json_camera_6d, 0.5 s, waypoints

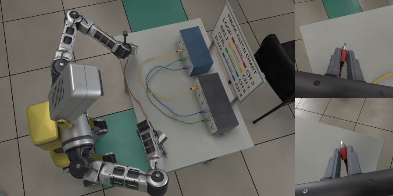R 82 283 1365, 45 70 55, -68 67 -29, 14. L -99 -308 1578, 14 -34 93, 96 26 -5, 14. Base. Camera 1444, 5 -35 -94
{"right": {"position": [0.082, 0.283, 1.365], "rotation": [0.570, 0.247, -0.783, -0.684, 0.670, -0.287], "gripper": 0.014}, "left": {"position": [-0.099, -0.308, 1.578], "rotation": [0.223, -0.906, -0.359, 0.965, 0.258, -0.051], "gripper": 0.014}, "base": [0.000, 0.000, 0.000]}

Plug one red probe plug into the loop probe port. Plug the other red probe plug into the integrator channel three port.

{"right": {"position": [0.166, 0.128, 1.391], "rotation": [0.750, -0.099, -0.654, -0.190, 0.915, -0.356], "gripper": 0.000}, "left": {"position": [0.028, -0.326, 1.554], "rotation": [0.587, -0.685, -0.432, 0.658, 0.714, -0.237], "gripper": 0.000}, "base": [0.000, 0.000, 0.000]}
